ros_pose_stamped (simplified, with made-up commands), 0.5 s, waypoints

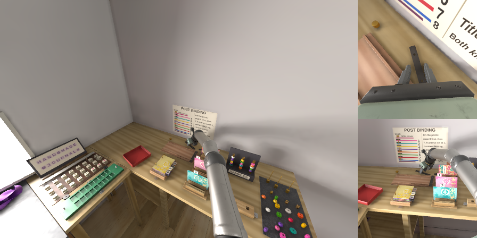R 882 -75 23, 53 15 -83, 28 -96 0, 34. Base. Camera 23 139 736, 88 -11 -46, -12 -99 0
pose: {position: {x: 0.8818, y: -0.0748, z: 0.0234}, orientation: {x: -0.947, y: -0.133, z: -0.288, w: 0.041}}
gripper: {position: 0.0339}
base: {forward: 0.0000, left: 0.0000, turn_left: 0.000}

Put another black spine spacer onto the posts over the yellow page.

pose: {position: {x: 0.8805, y: -0.0789, z: 0.0152}, orientation: {x: -0.942, y: -0.149, z: -0.298, w: 0.047}}
gripper: {position: 0.0326}
base: {forward: -0.0001, left: 0.0001, turn_left: 0.000}
